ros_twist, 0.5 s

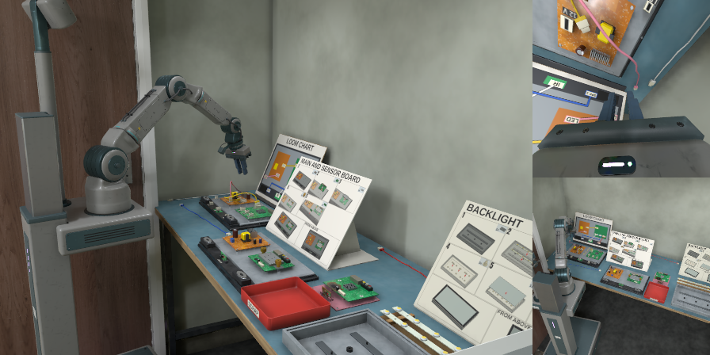R 711 202 952, 30 8 -95, -35 94 -3, 20. Base. Camera -392 -1655 1431, 54 81 -23, 83 -55 0

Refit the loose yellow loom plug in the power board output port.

twist: {linear: {x: -0.170, y: -0.188, z: -0.013}, angular: {x: -0.10, y: 0.32, z: 0.21}}
gripper: {position: 0.017}
cmd_vel: {linear: {x: 0.000, y: 0.000}, angular: {z: 0.000}}
